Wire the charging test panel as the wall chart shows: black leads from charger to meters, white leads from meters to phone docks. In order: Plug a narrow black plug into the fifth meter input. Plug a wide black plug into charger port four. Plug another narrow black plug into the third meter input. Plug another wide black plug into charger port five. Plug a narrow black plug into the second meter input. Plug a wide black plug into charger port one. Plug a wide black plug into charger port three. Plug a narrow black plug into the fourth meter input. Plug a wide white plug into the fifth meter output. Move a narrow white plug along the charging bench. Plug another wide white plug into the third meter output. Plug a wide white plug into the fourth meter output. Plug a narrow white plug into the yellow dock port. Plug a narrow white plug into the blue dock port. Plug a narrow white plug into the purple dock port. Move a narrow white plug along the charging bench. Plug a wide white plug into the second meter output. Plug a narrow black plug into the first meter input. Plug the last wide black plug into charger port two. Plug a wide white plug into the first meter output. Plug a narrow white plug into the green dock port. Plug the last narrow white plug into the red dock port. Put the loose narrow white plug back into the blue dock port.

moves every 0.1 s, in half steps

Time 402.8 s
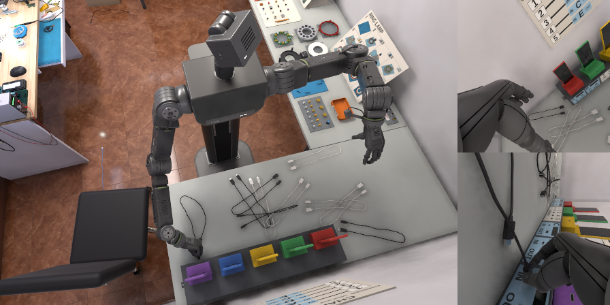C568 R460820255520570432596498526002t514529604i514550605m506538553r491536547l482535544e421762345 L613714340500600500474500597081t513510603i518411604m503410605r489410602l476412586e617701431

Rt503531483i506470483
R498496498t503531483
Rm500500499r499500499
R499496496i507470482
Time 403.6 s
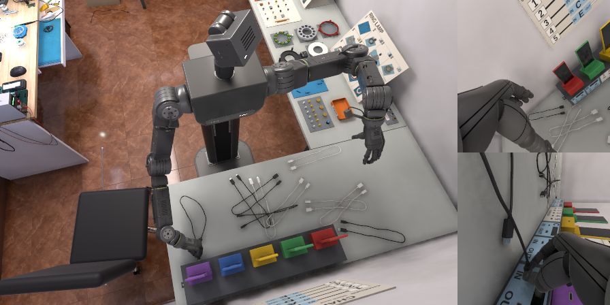C568 R460820254521570432596498527000t514531604i513550605m505538553r491536547l482535543e421762344 L613714340500600500474500597081t513510603i518411604m503410605r489410602l476412586e617701431

R499498486499496504500
R499498486t501529484r500501500
R501498484496498503500
R500498482496496503500
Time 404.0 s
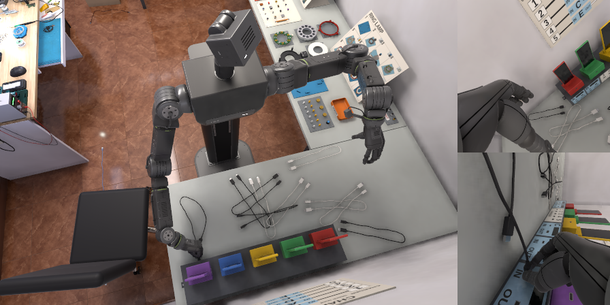C568 R460820253521571432596501530000t515531604i513550605m505538553r491536547l482535543e421761342 L613714341500600500474500597081t513510603i518411604m503410605r489410602l476412586e617701431

R500500482497496505500
hold
hold
Rt502529484
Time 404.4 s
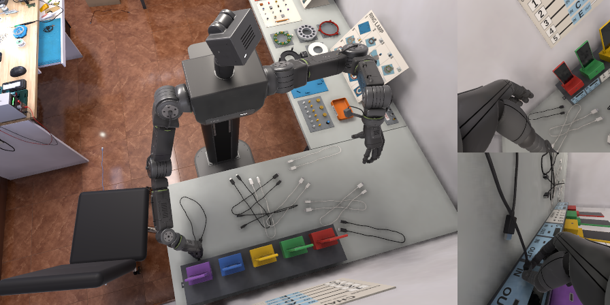C568 R460820253521570432595503532000t516532603i513550605m505538552r491536547l482535543e422760340 L613714341500600500474500597081t513510603i518411604m503410605r489410602l476412586e617701431

R499498486
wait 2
R498500492
R498500498
R496500503
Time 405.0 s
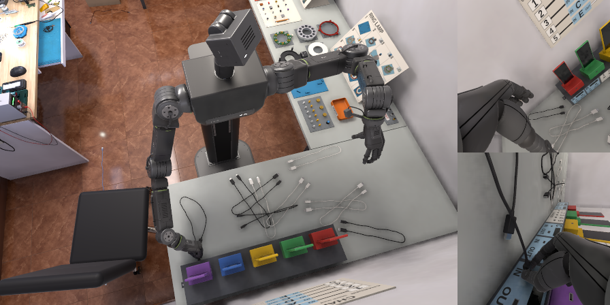C568 R460819253521570432595503532000t517532603i513550605m505538552r491536547l482535543e422760341 L613714341500600500474500597081t513510603i518411604m503410605r489410602l476412586e617701431

R497500507
hold
hold
Rt500523489i505475488
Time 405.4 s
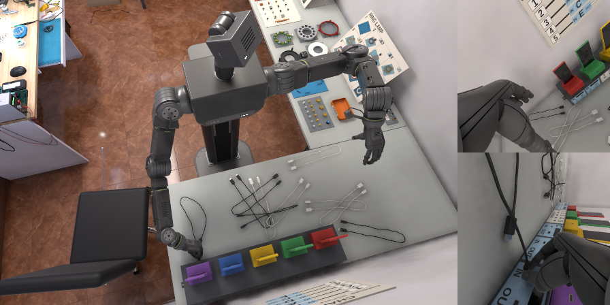C568 R460820253520570432595503532000t516531604i513550605m505538552r491536547l482535543e421761342 L613714340500600500474500597081t513510603i518411604m503410605r489410602l476412586e617701431

Rt499515494i503483493r500500499l500501499
Rt499513495i503485494
R498498502
hold
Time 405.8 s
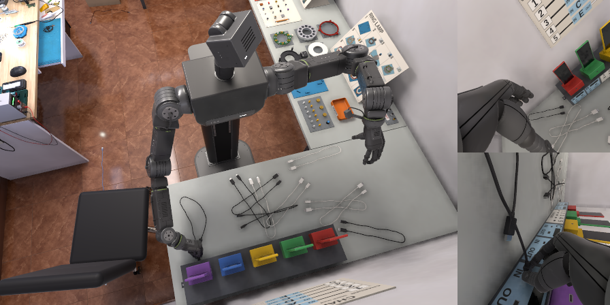C568 R460820253520570432595503531001t515531604i514551605m505538552r491536546l481536542e421761342 L613714340500600500474500597081t513510603i518411604m503410605r489410602l476412586e617701431

Rt500507498i501492498
Rt500501500i499500500
Rt500499500i499501500
Rt500499500i499501500
Rt500498499i500501499
Rt500497500i500502500
Rt499492500i500507499m500499504r500498502l500499501
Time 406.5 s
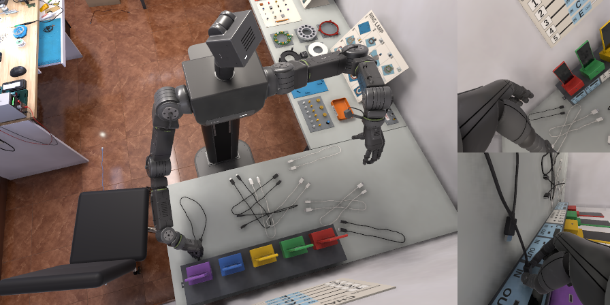C568 R460820253520570432595503531005t515528604i513553605m505538552r491536546l481536542e421761342 L613714340500600500474500597081t513510603i518411604m503410605r489410602l476412586e617701431

Ri500507500r500498505l500499503
Rt499494500i500504500m500499507r500499504l500498504
Rt499497500m500500505r500499506l501498506
Rm500500505
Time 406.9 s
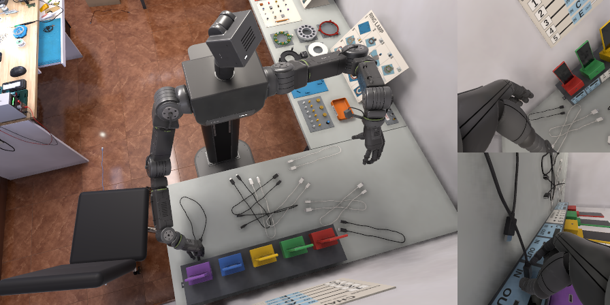C568 R460819253520570432595503531015t514520604i513560605m505536559r491534551l481534546e421761342 L613714340500600500474500597081t513510603i518411604m503410605r489410602l476412586e617701431

Rm500500502r500499504l500500502
R494490511t499500500m500500502l500500501
R489472529l501500501
R485454550502502500500l501500501
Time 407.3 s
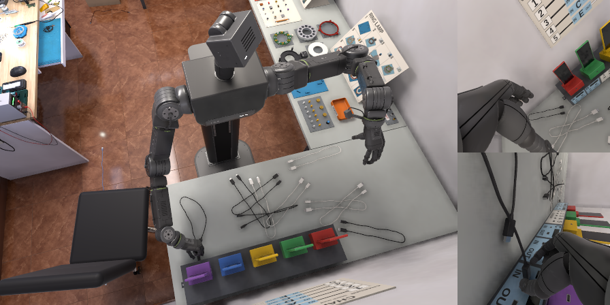C568 R460818255520570432595503531015t513520604i513559605m505536562r491533555l482533549e419761344 L613714340500600500474500597081t513510603i518411604m503410605r489410602l476412586e617701431

R482444567504506499500
R482436583510514500500l500500501
R483432599516522501500
R485428611521530502500e430486601
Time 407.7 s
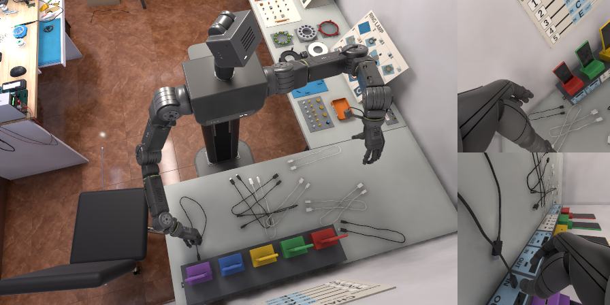C568 R457808268515574434597503525015t513520604i513559605m505536562r491533555l482533550e407761358 L613714340500600500474500597081t513510603i518411604m503410605r489410602l476412586e617701431

R484426617525534501500e443484603
R483426622525536501500e455484603
R483426622526536499500e467484602
R483428620526536499500e477484600
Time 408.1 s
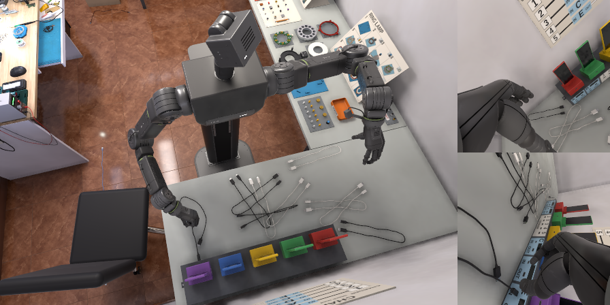C568 R454796288502582443600502505015t513520604i513559605m505536562r491533555l482533550e398758376 L613714340500600500474500597081t513510603i518411604m503410605r489410602l476412586e617701431

R482430616526536497500e487482598
R483438603522532496500e493482587
R486452582518526497500e497484570
R488468553512516498500e501490545
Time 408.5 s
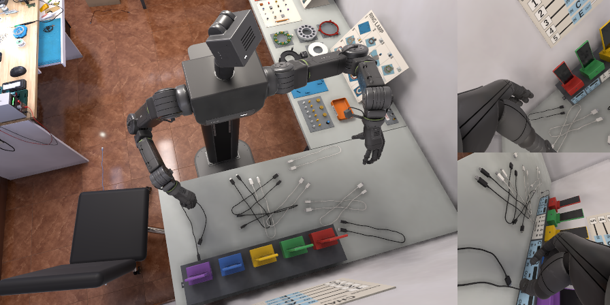C568 R451785306494589455599500486015t513520604i513559605m505536562r491533555l482533550e396755391 L613714340500600500474500597081t513510603i518411604m503410605r489410602l476412586e617701431

R493484528e502494522
R496494509504504499500e502498508
hold
hold
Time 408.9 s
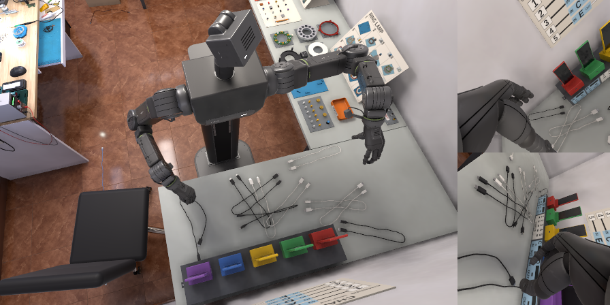C568 R450783310492590458598500483015t513520604i513559605m505536562r491533555l482533550e397755394 L613714340500600500474500597081t513510603i518411604m503410605r489410602l476412586e617701431

R498500500500500500500
B500500498
B500501490
B499503479
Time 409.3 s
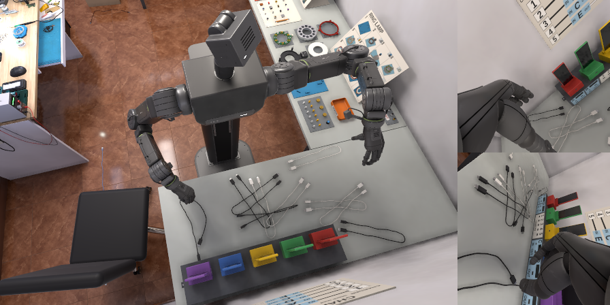C568 R450783310492590458598500481015t513520604i513559605m505536562r491533555l482533550e396755395 L612714339500600500475500597081t513510603i518411604m503410605r489410602l476412586e617701430

B499504468
B499505457
R498500502 B499506447
B498508438
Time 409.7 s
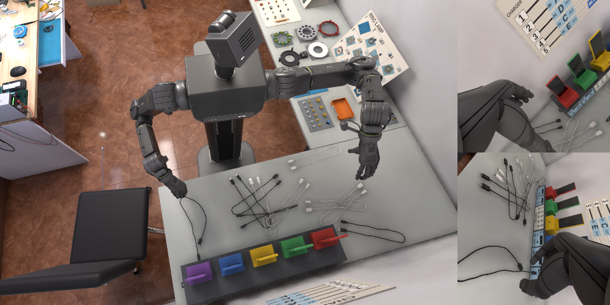C568 R440783316487590459596500470015t513520604i513559605m505536562r491533555l482533550e397755406 L606714327500600500486500599081t513510603i518411604m503410605r489410602l476412586e621701416

B498508431
B498509425
B499510420
B498511417
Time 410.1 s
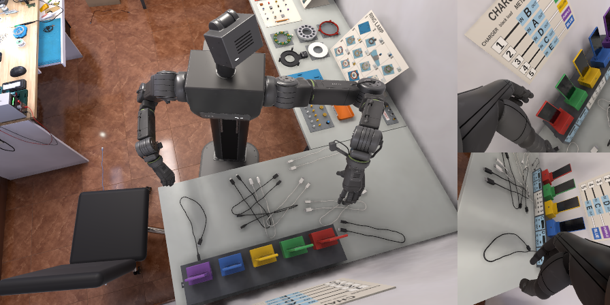C568 R424783332478590463586500449015t513520604i513559605m505536562r491533555l482533550e403755427 L587714303500600500510500599081t513510603i518411604m503410605r489410602l476412586e623701390

B498510415
B498510415
B499510417
B499510420
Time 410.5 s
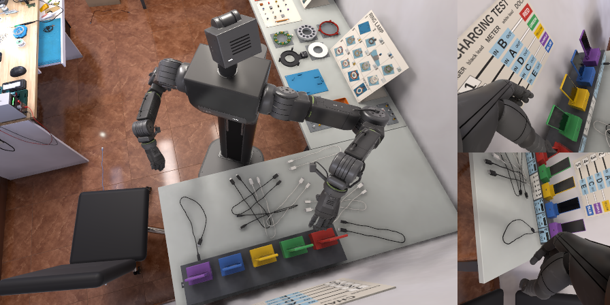C568 R413783349471590469573500432015t513520604i513559605m505536562r491533555l482533550e414755449 L567714287500600500531500595081t513510603i518411604m503410605r489410602l476412586e619701360

B498509425
B498508431
B498507438
B499507446
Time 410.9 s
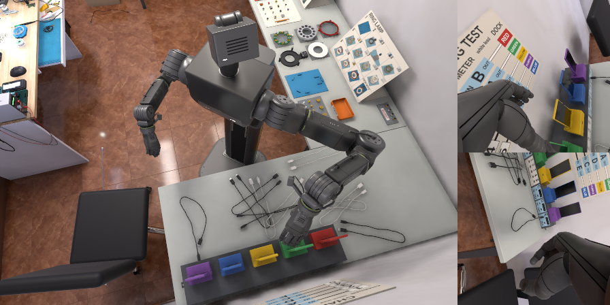C568 R406783369465590476557500418015t513520604i513559605m505536562r491533555l482533550e427755465 L542714274500600500551500586081t513510603i518411604m503410605r489410602l476412586e610701337

B499506456
B499504467
B499502478
B500501490
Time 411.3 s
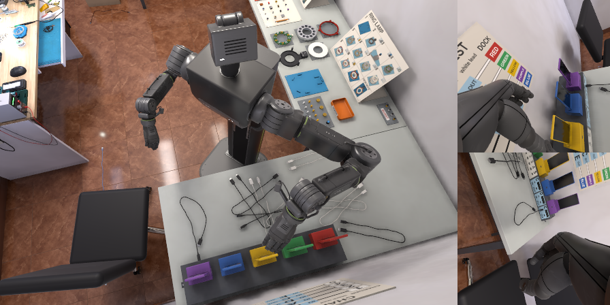C568 R404783377463590479549500413015t513520604i513559605m505536562r491533555l482533550e434755472 L531714271500600500558500581081t513510603i518411604m503410605r489410602l476412586e604701326

L499498504
hold
hold
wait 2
Li499500500m500511500r500504501
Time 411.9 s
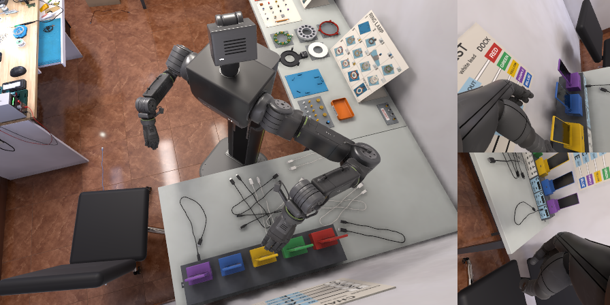C568 R404783376463590479549500413015t513520604i513559605m505536562r491533555l482533550e435755472 L531714271500600500558500582081t513510603i518411604m503410605r489410602l476412586e604701325

Li497500500m500533492r500524499l501513505
Li496500500m501548473r501551481l504539502
Li496500500m502540461r502551460l506554481
Lm502521466r503530456l505541462
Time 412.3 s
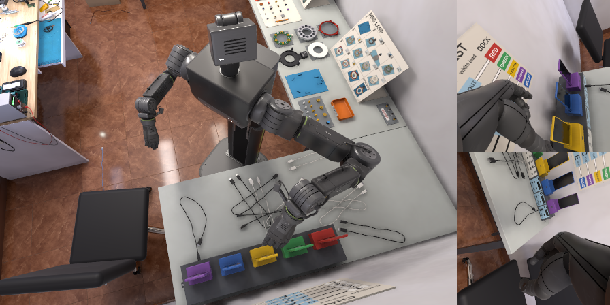C568 R404783376463590479549500413015t513520604i513559605m505536562r491533555l482533550e435755472 L531714271500600500558500582064t513510603i514411604m504457582r490458586l479450588e604701325

Lm501506481r502508470l503518463
hold
Ll500500496
L499504504500504498500t500496501i500505501m500500499l500499498
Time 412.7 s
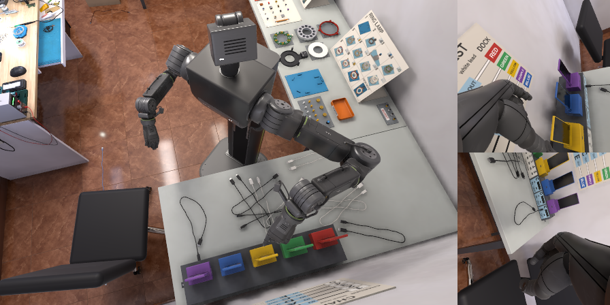C568 R404783376463590479549500413015t513520604i513559605m505536562r491533555l482533550e435755472 L531714271500600500558500582060t513511603i513412604m505463563r492466556l482468552e604701325

L495520507497512496500t500490501i500510501
L490544512495524495500t500489501i500512501e504524511
L485574517490540492500t500487500i500509499e510538522
L482596522486552491500t500488500i500508499e507550525
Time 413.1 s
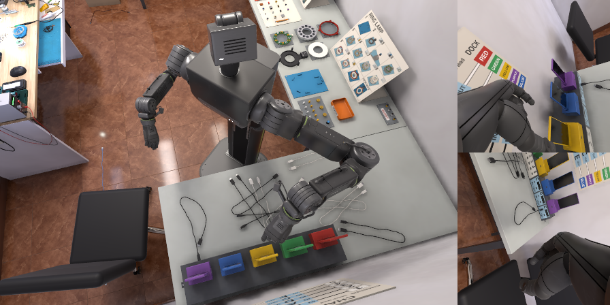C568 R404783376463590479549500413015t513520604i513559605m505536562r491533555l482533550e435754472 L530719272502600498565500576044t513501605i513424606m505463562r492466556l482467550e604704327

L478610525484560491500t500488500i500510500e508552531
L479614527482564491500t500487500i500512500e504554530
L479614527480564494500t500489500i500511500e503558534
L479616527479564496500t500494499i500507499r500500499l500500499e502550532
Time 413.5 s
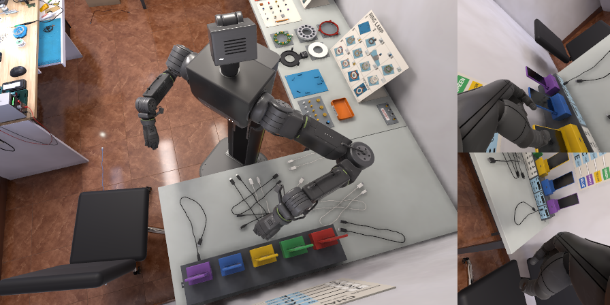C568 R404783376463590479549500413015t513520604i513559605m505536562r491533555l482533550e435755472 L527740275506599486589502545021t513484605i513438605m505463562r492466556l482467550e605712332

L479616527479564498500t500503500i500501500e501538528
L481616526479564498500t500499500i500501500e499538525
L481616526480564500500t501491498i501509498m500500499e495536517
L481616526478564502500t500499500i500501500m500500501e496526509
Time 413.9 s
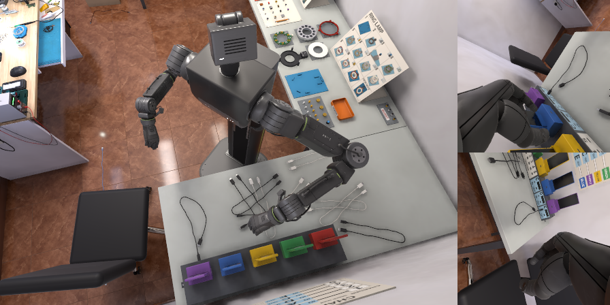C568 R404783377463590479549500413015t513520604i513559605m505536562r491533555l482533550e435754472 L523760279499596473600504508017t513482604i513442605m505463562r492466555l482467550e605719336

L483616526478564504500t500497500i500503500m500500501e493514495
L485616525479564506500t500488497i501512497m500500498r500500499l500500499e489512486
L484616523481564508500t500499500i500501500m500500499r500500501l500500501e482526483
L484616523481564508500t499503501i499495501
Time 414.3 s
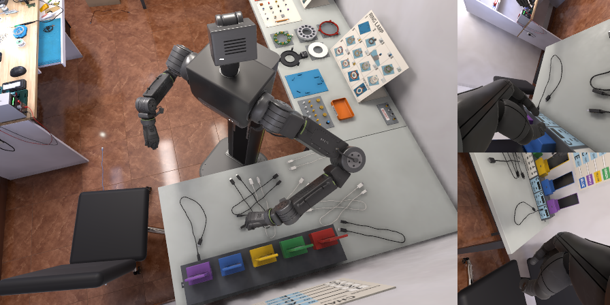C568 R404783377463590479549500413015t513520604i513559605m505536562r491533555l482533550e435755472 L520777283486593465597505475005t513474603i514450604m505463562r492466555l482467549e603722335

L484616522482564510500m500500501
L484616522482564512500t500504501m500500501
L484614522484564513500
L485608519487560515500
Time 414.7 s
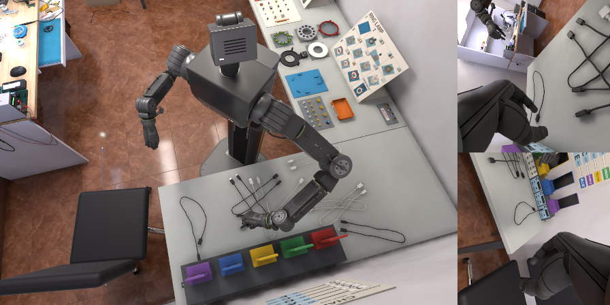C568 R404783376463590479549500413015t513520604i513559605m505536562r491533555l482533550e435755472 L516800286465587465578506437015t513480605i513441606m505463562r492466556l482467550e596736334

L489594514488552512500
L494578509492544512500
L497566505494536509500
L498552502495528507500e460526481
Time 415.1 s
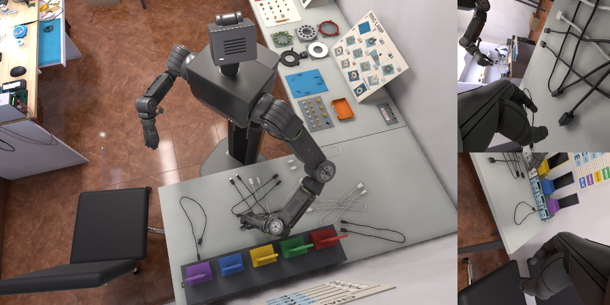C568 R404783377463590479549500413015t513520604i513559605m505536562r491533555l482533550e435755472 L514813288451582472558508419015t513480604i513441606m505463562r492466556l482467550e585748334

L500532502e478510484
hold
hold
hold
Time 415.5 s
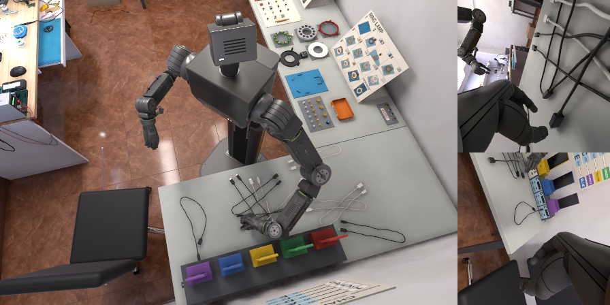C568 R404783376463590479549500413015t513520604i513559605m505536562r491533555l482533550e435755472 L514819288446581476550508414015t513480604i513441606m505463562r492466556l482467550e583749332

hold
hold
hold
L500498502
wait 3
L501508496493502497500
L502520491486504492500
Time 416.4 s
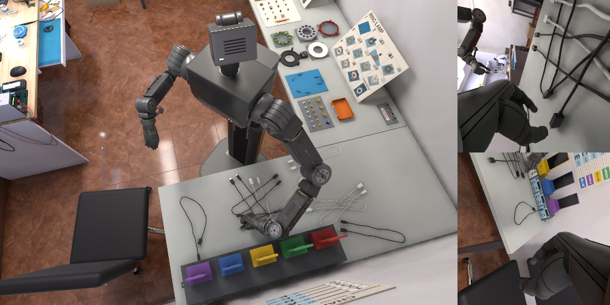C568 R404783377463590479549500413015t513520604i513559605m505536562r491533555l482533550e435755472 L514819288446581475550507414015t513480604i513441606m505463562r492466556l482467550e583749332

L502528491486502492500
L503530493
L505522493
L506514491
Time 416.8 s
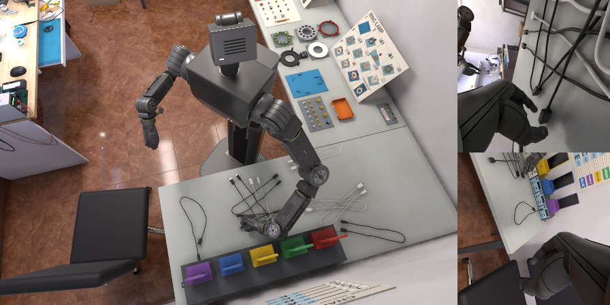C568 R404783376463590479549500413015t513520604i513559605m505536562r491533555l482533550e435755472 L515823287449581471550500413015t513480604i513441606m505463562r492466556l482467550e581750331

L508504486
L509500486
L509500486
L509500484
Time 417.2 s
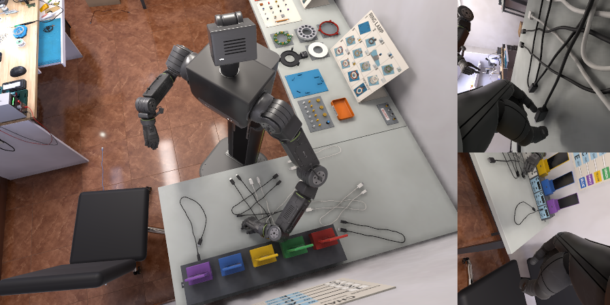C568 R404783376463590479549500413015t513520604i513559605m505536562r491533555l482533550e435755472 L516824284449581471550500413015t513480604i513441606m505463562r492466556l482467550e579751330

L509500484
L509500484
L508500490
hold
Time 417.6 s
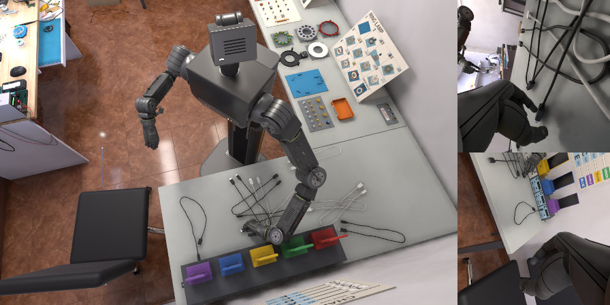C568 R404783376463590479549500413015t513520604i513559605m505536562r491533555l482533550e435755472 L518825281449581471550500413015t513480604i513441606m505463562r492466556l482467550e578751329

hold
hold
hold
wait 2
L500496500
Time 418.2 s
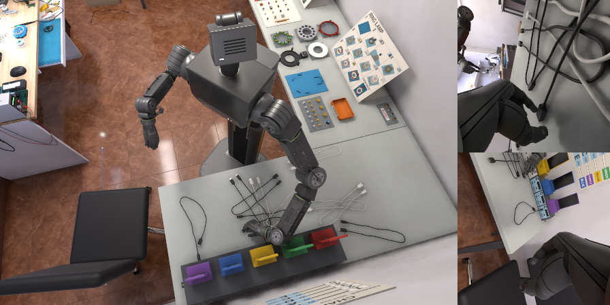C568 R404783376463590479549500413015t513520604i513559605m505536562r491533555l482533550e435755472 L518825281449581471550500413015t513480604i513441606m505463562r492466556l482467550e578751329

L500484500
L498468500
L498458500
L496458501
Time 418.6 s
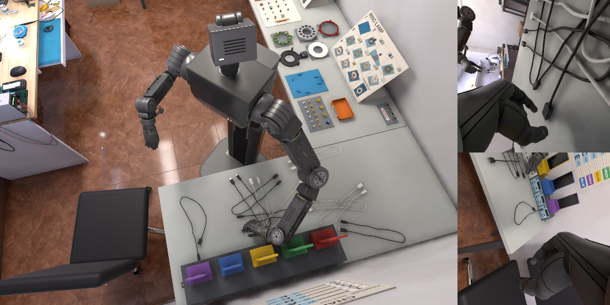C568 R404783376463590479549500413015t513520604i513559605m505536562r491533555l482533550e435755472 L518821281449581471550500413015t513480604i513441606m505463562r492466556l482467550e580749329

L496472501
hold
hold
L500498502
hold
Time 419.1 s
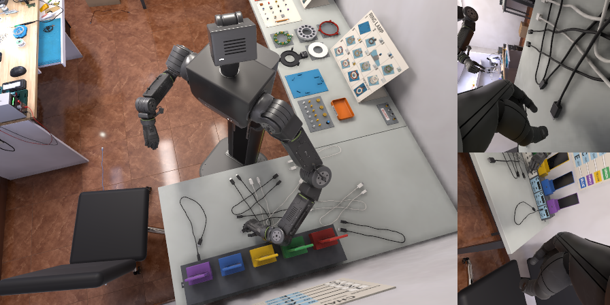C568 R404783376463590479549500413015t513520604i513559605m505536562r491533555l482533550e435755472 L517817281449581471550500413015t513480604i513441606m505463562r492466556l482467550e582748329

hold
L496492511501502496500
L492490520505502493500
L492504522
L495524515503502495500
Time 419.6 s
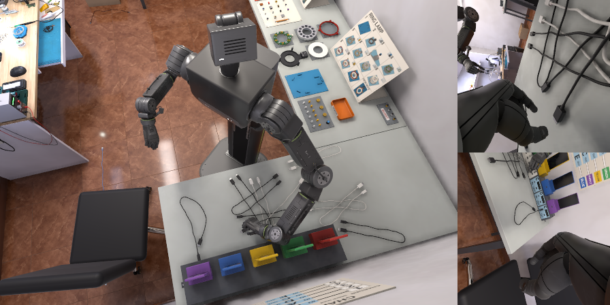C568 R404783376463590479549500413015t513520604i513559605m505536562r491533555l482533550e435755472 L517816282451582472549500413015t513480604i513441606m505463562r492466556l482467551e583747329

L499528506
hold
L500504500
hold
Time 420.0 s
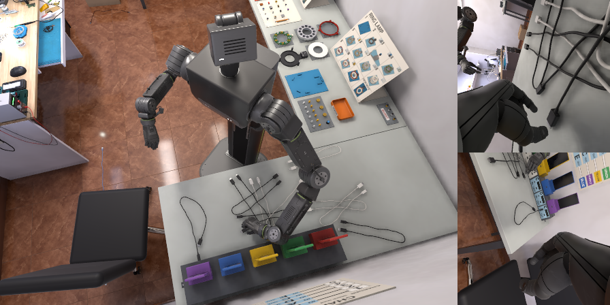C568 R404783376463590479549500413015t513520604i513559605m505536562r491533555l482533550e435755472 L516820284452583474548500412015t513480604i513441606m505463562r492466556l482467550e581749329

hold
L503514504
L505530505498498500500
L505540505
L505538503
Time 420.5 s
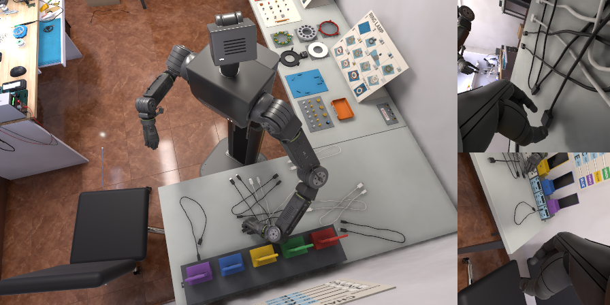C568 R404783376463590479549500413015t513520604i513559605m505536562r491533555l482533550e435755472 L517824284452583473549500413015t513480604i513441606m505463562r492466556l482467551e579750329

L503526504
hold
hold
hold
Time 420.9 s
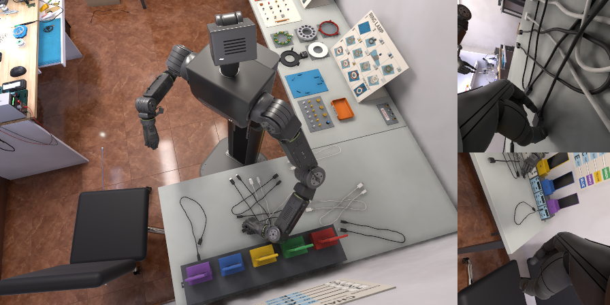C568 R404783377463590479549500413015t513520604i513559605m505536562r491533555l482533550e435755472 L517827284452583472549500413015t512480604i512441605m505463562r492466556l482467550e578752330

Lt500495500i500506500
L500498502
Lt501494500i501506500
L500498500t500495500i501507500
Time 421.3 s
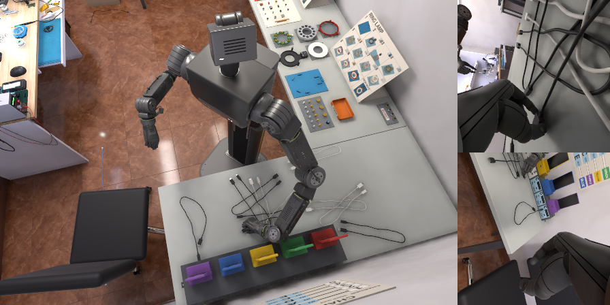C568 R404783377463590479549500413015t513520604i513559605m505536562r491533555l482533550e435755472 L517827284452583472549500413009t512476604i513446606m505463562r492466556l482467550e578752330

Lt500496500i501506500
Lt500499500i500504500
Lt501495498i501507497m500500499r500500499l501500499
Lt501490497i502511496m500500497r500500497l501500498
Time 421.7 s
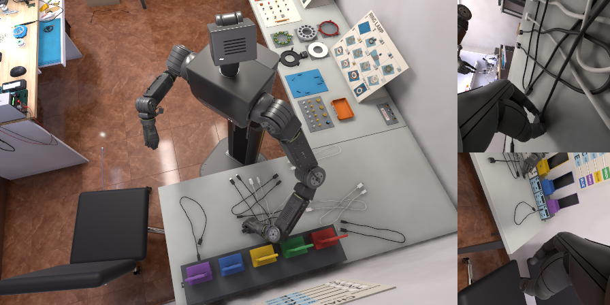C568 R404783377463590479549500413015t513520604i513559605m505536562r491533555l482533550e435755472 L517827284452583472549500413007t512475605i513448606m505463562r492466556l482467550e578752330

Lt501493498i501506498
Lm500500497l500500498
Lm500500497r500500498l500500498
Li501506498r500500498l500500498
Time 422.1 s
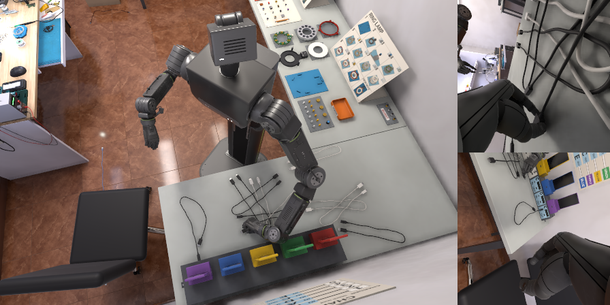C568 R404783376463590479549500413015t513520604i513559605m505536562r491533555l482533550e435755472 L517827284452583472549500413006t513474604i513449606m505463558r492466552l482467547e578752330

hold
L500494502m500500498r500500498l500500498
L500472502
L502448502500496500500e536470499
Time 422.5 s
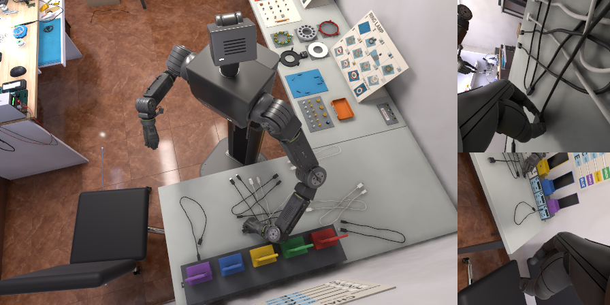C568 R404783376463590479549500413015t513520604i513559605m505536562r491533555l482533550e435755472 L517825284452583472549500413006t513474604i513449605m506463556r492466550l482467545e578751330

L507432505500480500500
L512428508500462500500t501493498i501507498m500500499r499499499l500499499
L516438511500446502500t501491497i501508497
L519452513500436502500t501490497i501509497m500499498r500499498l500499499
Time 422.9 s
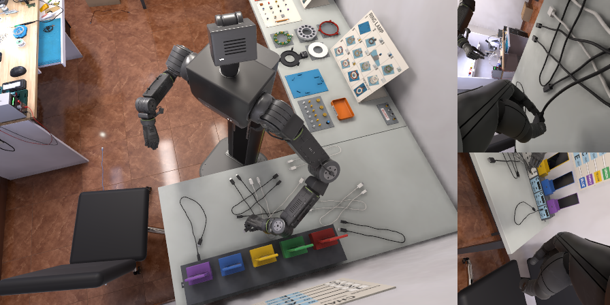C568 R404783376463590479549500413015t513520604i513559605m505536562r491533555l482533550e435755472 L519814285460583462567499426006t513474604i513449605m506463555r491466549l482466545e589743333

L519470513500430502500t501488497i501511497l500499499
L516482511500430500500t501487496i502512496m500499498l500499499
L516492511498430500500t501486496i502514495r500499499l500499499e539462531
L516496509498430500500e531466522
